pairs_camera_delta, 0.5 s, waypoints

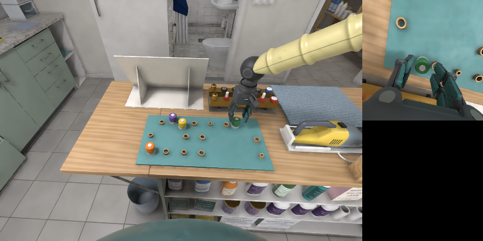R 254 -21 784, 0 70 72, -100 -3 3, 51. Base. Camera 622, 0 -70 -72

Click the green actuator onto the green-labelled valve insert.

position x=+1 y=+19 z=+22 | base forward=+0 left=+0 turn_left=+0.0
